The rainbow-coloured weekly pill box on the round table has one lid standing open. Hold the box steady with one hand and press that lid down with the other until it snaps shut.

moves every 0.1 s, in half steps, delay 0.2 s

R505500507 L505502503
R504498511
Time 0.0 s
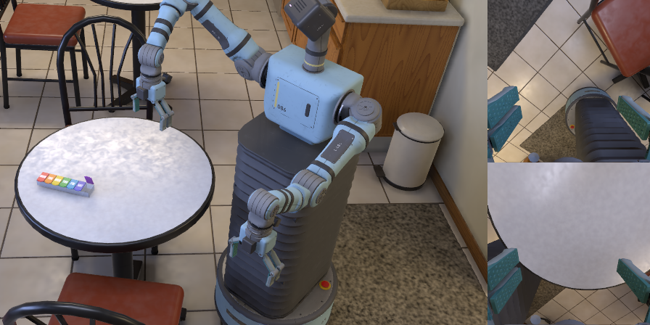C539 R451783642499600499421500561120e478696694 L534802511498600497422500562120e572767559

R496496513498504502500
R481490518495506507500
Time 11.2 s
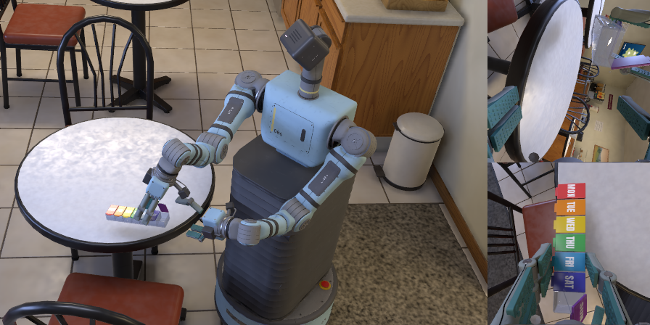C539 R458805560465593494523515596045e504781613 L485815569418527549468405499120e572820585

L469504498
L476502480
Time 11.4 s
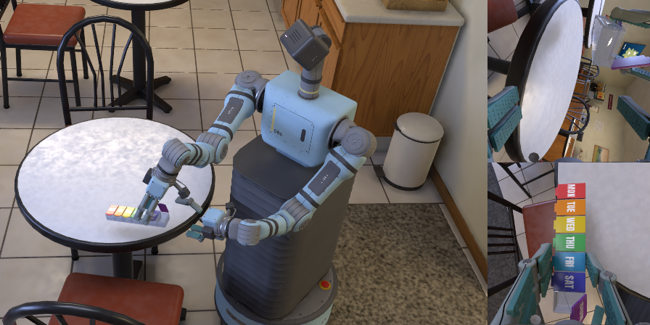C539 R458805560465593494523515596045e504781613 L483816569418527550468405499120e572819585

L486502466
L494502456
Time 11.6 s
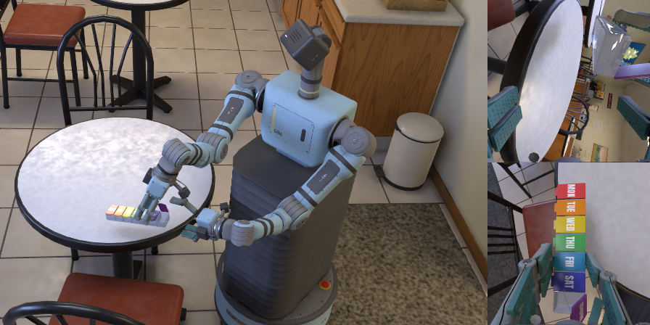C539 R458805560465593494523515596045e504781613 L479816569418527551468405499120e570817584

L501504459
L504506469
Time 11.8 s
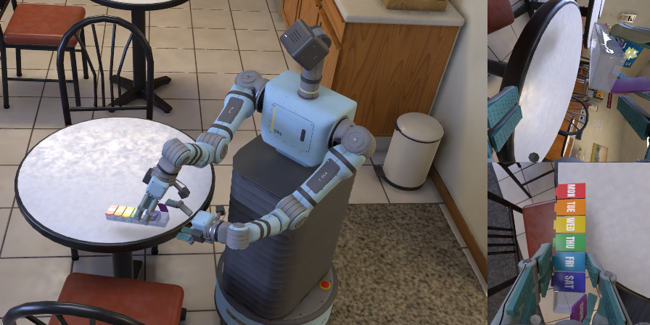C539 R458805560465593494523515596045e504781613 L477816566418527551468405499120e568813580

L507510484
L507510497
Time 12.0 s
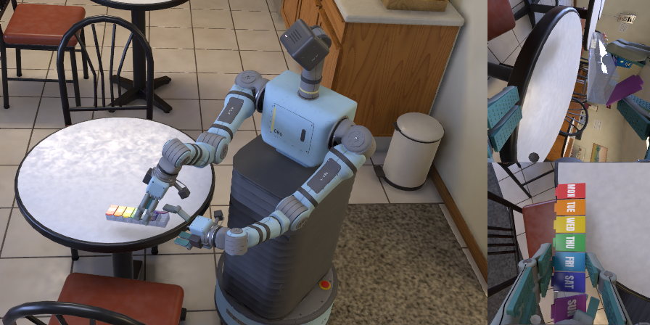C539 R458805560465593494523515596045e504781613 L476817561418527551468405499120e568809576

L509510502
L509506504500500500500
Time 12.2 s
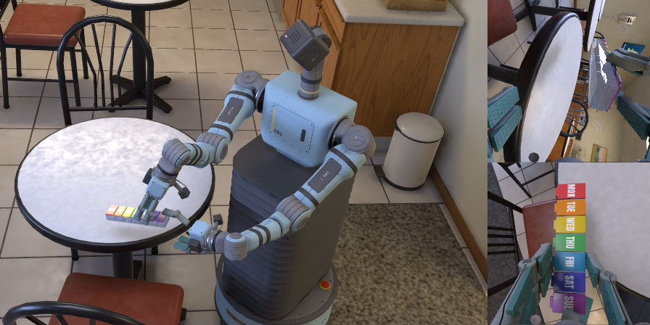C539 R458805560465593494523515596045e504781613 L476818558418527551468405499120e568807574

L509504506
hold
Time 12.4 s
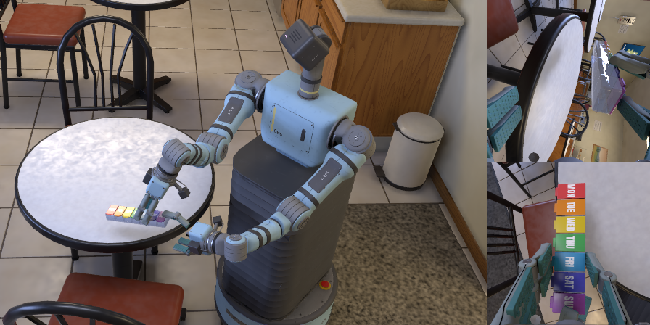C539 R458805560465593494523515596045e504781613 L476819558418527551468405499120e568807573

hold
hold
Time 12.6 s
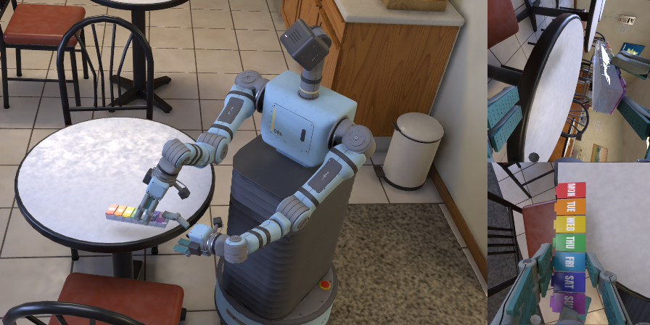C539 R458805560464593494523515596045e504781612 L476820558418527551468405499120e568807573

L517486503
R502498510 L526474495
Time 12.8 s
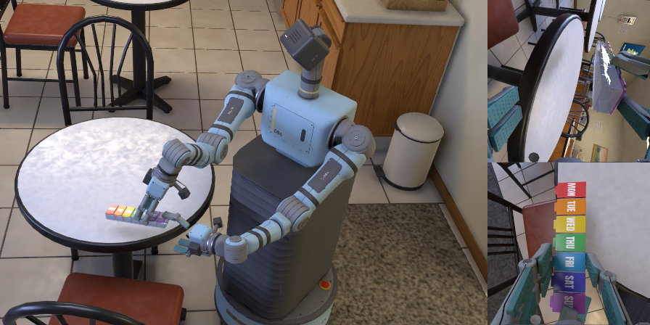C539 R458805560464593494523515596045e504781612 L476820558418527551468405499120e568807573

R491502518 L542470486
R477504531500498502500 L555472478
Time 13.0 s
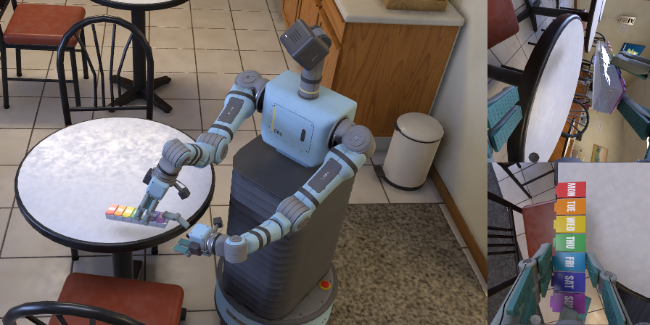C539 R458805560464593494523515596045e504781612 L477819557418527551468405499120e569807573

R454510547501498504500 L562476472
R433514563503498506500 L562478470
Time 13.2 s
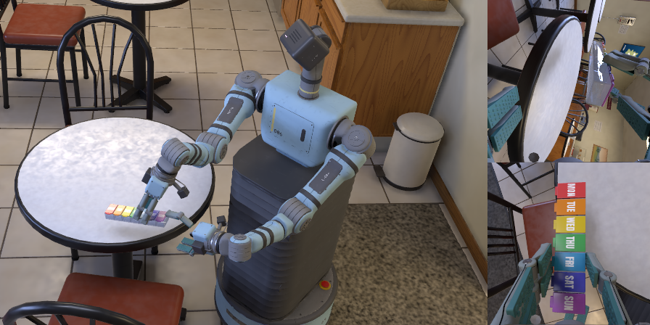C539 R457805561465593494523515596045e503781613 L480816555418527550468405499120e570808572

R422516572503500507500 L553484478
R420516572503500507500 L538488485
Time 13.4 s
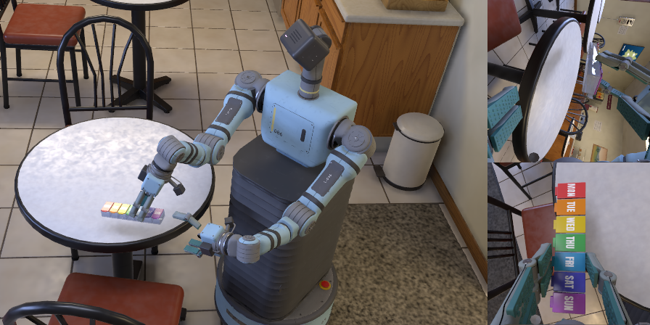C539 R452806564464593494522515596045e501784615 L486814552418528550467405499120e574810570

R421518570503498507500 L521492494
R422518572503498506500
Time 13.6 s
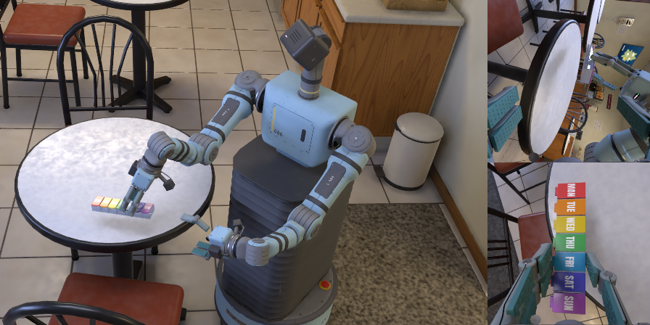C539 R444807571462592494521515597045e496788619 L491812548418527550468405499120e577810568

R422520572503500506500
R423520569503500506500 L505500507
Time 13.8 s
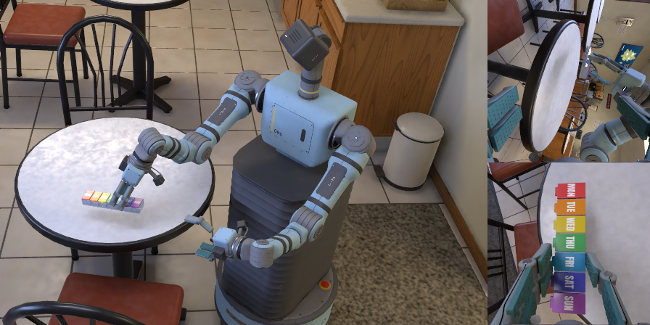C539 R435809578460592495520514597045e491790623 L493811547418527551468405499120e579810566

R423522569503500507500
R425524569501498508500
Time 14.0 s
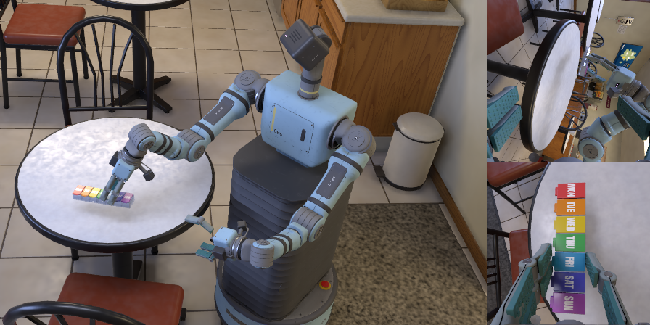C539 R427811585459591496519513597045e486792628 L493811547418527551468405499120e579810566

R425524569501498508500
R425526569
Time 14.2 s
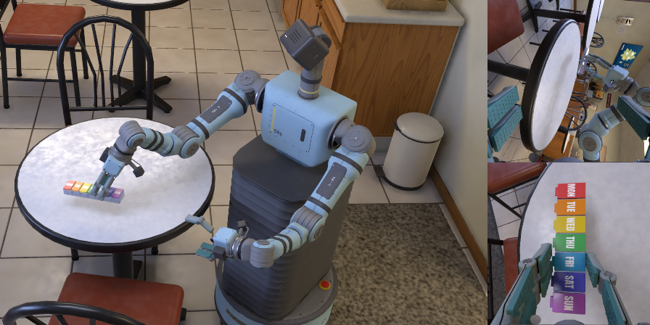C539 R418813592458591497519513597045e481793633 L493811547418527551468405499120e579810566

R427526569501500506500
R431528568501500508500
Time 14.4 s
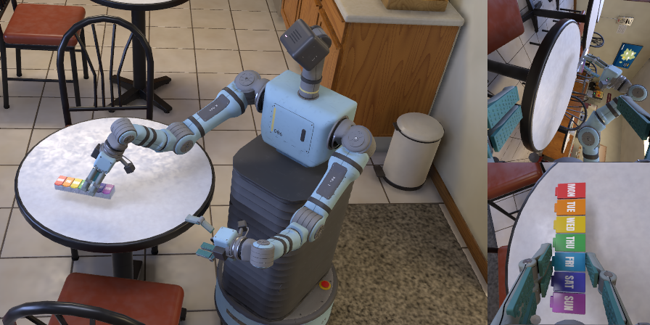C539 R410816599456590497518512598045e477793639 L493811547418527551468405499120e579810566

R447532555
R467536541501500504500
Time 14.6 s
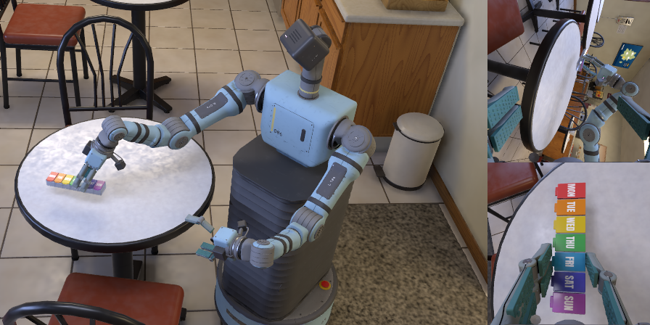C539 R402819605455589497517512598045e473792644 L493811547418527551468405499120e579810566

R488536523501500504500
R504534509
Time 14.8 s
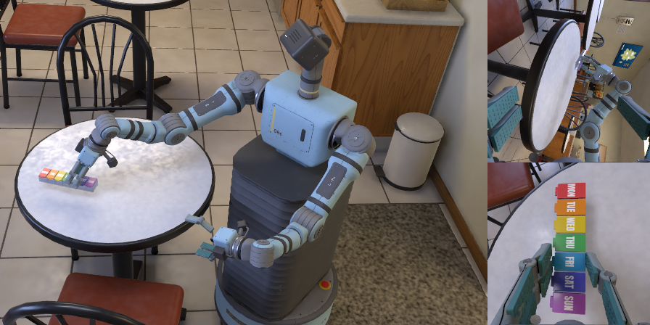C539 R395822611453588498517512598045e471792647 L493811547418527551468405499120e579810566

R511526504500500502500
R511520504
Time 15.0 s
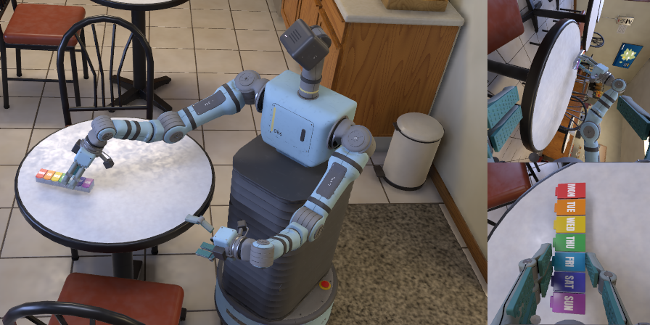C539 R392826614453588498517511598045e470792649 L493811547418527551468405499120e579810566

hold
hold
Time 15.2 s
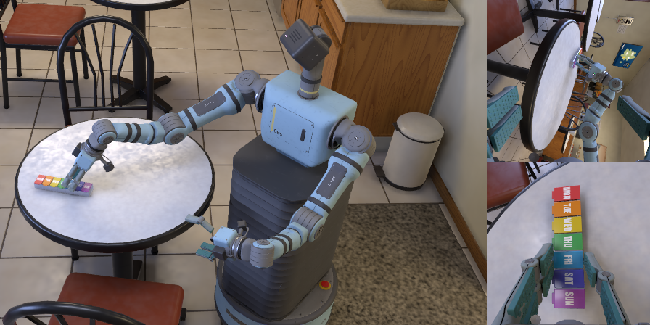C539 R392828613451587498516512598042e471794649 L493811547418527551468405499120e579810566

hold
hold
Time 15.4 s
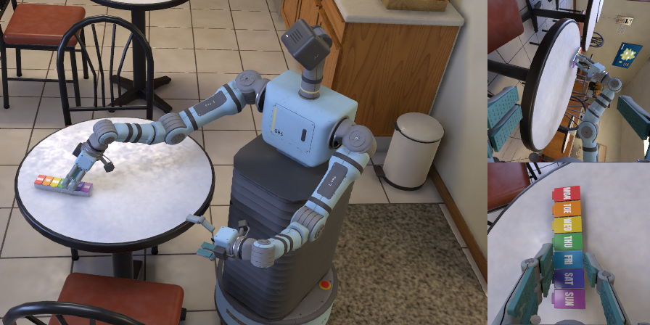C539 R392828613451587497516512598042e471794650 L494811548418527551468405499120e579810566

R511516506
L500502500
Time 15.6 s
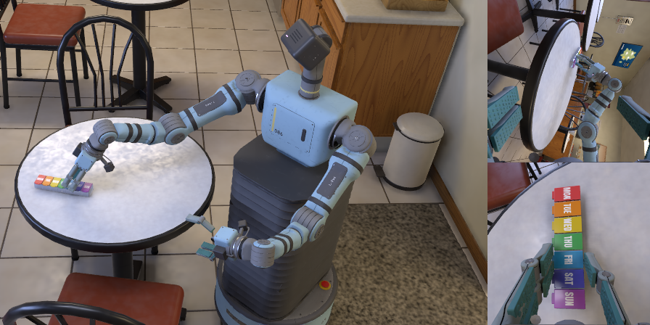C539 R392828613451587497516513598042e471794650 L494811548418527551468405499120e579810566

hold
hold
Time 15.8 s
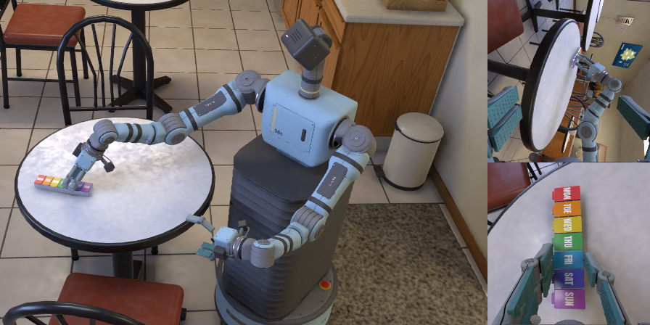C539 R392828613451587497516513598042e471794650 L494811547418527551468405499120e579810566

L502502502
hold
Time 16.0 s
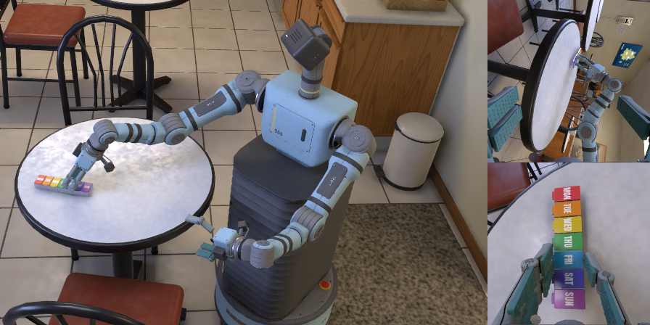C539 R392828613451587497516513598042e471794650 L493811547418527551468405499120e578810566

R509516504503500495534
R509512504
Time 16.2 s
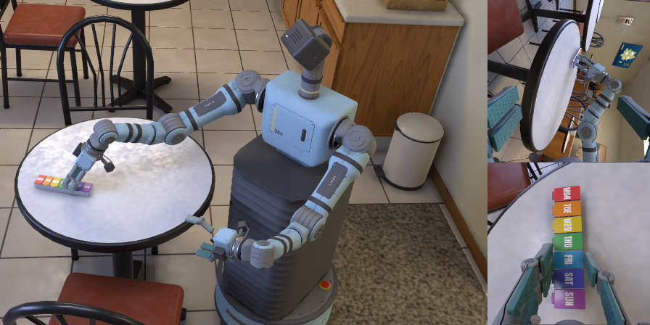C539 R392828613451587497516513598042e471795650 L493811547418527551468405499120e578810566

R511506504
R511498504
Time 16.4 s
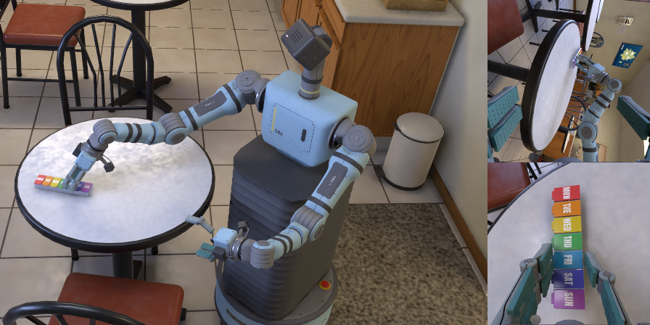C539 R392828613451587497516512598049e471794650 L493811547418527551468405499120e578810566

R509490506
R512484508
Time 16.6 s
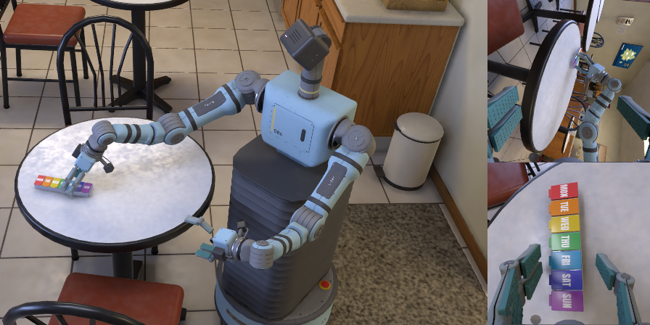C539 R392829613452588498516511598076e471794649 L493812547418527551468405499120e579810566

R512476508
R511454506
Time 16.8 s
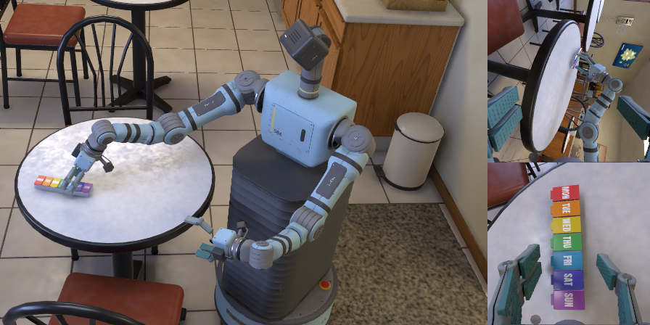C539 R392828613453588498516511598076e470793649 L493811547418527551468405499120e578810566

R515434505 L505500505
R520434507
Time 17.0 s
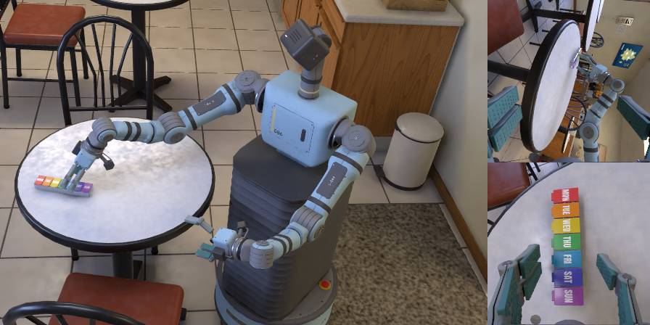C539 R393825613453588498516511598076e470793649 L493811547418527551468405499120e578810566

R523450506
R520470507
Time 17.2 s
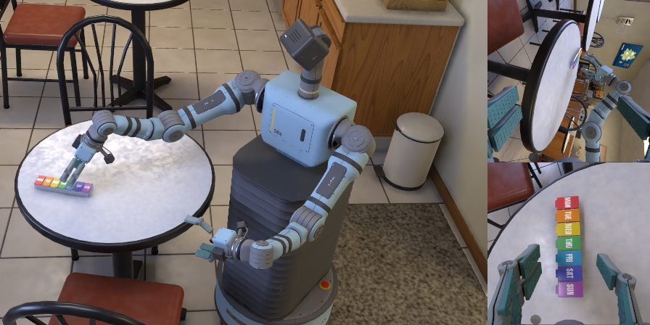C539 R393818613452588498516511598076e470790648 L493811547418527551468405499120e578810566

hold
hold
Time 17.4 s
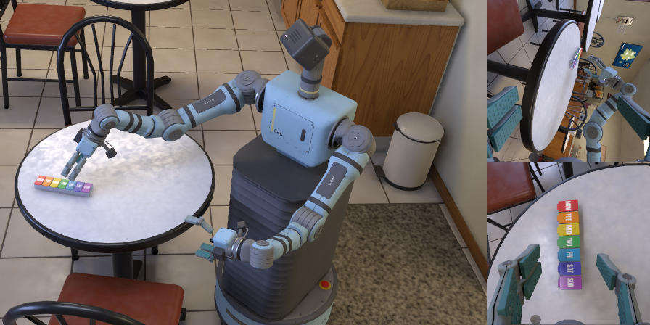C539 R395813613452588498516511598076e469789648 L493811547418527551468405499120e578810566

hold
hold
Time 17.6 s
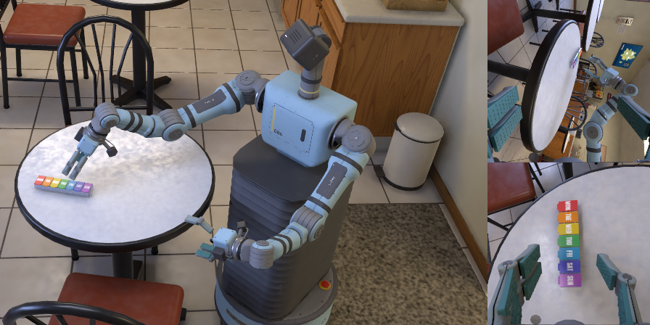C539 R395813614452588498516511598076e469789648 L493811547418527551468405499120e578810566

hold
hold
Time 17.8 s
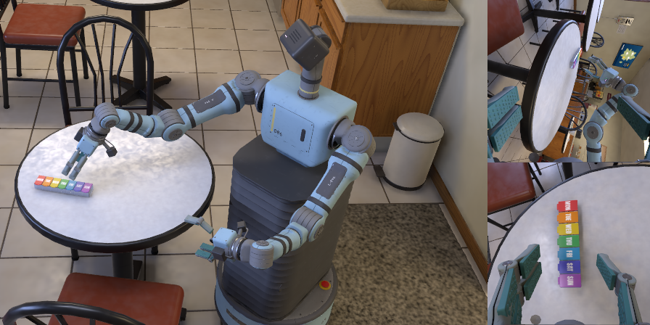C539 R395813613453588498516511598076e469789648 L493811547418527551468405499120e579810566

hold
hold
